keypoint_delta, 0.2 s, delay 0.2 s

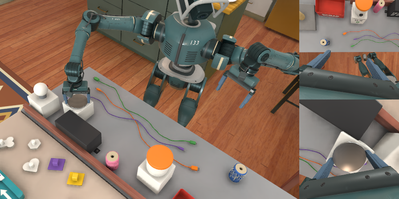R -253 986 867, 0 100 0, -99 0 -15, 98. L 418 716 718, -21 96 -17, -66 -1 75, 110. Base. Camera 1097, 8 73 68, 99 -12 0

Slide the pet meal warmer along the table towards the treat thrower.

R512494497487499499516501503 L499500499500500501500500501 B500500500
